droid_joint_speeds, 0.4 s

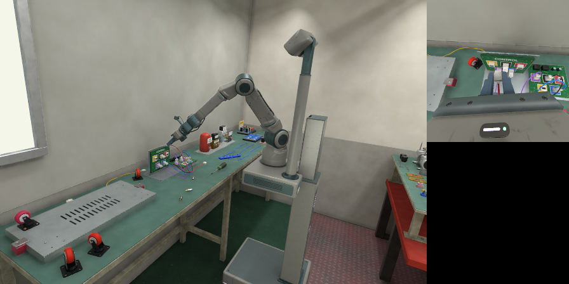R joints -55 34 -32 108 112 0 93, 635 283 214, 69 12 -71, 17 -98 1, 18. Torso joints 603. Base. Camera -298 1441 658, 46 -84 -28, -87 -49 6

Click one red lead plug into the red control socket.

[-0.57, 0.64, -1.02, 0.17, 0.50, 0.63, 0.24, 1.00, -0.002, 0.000, 0.000, 0.000]
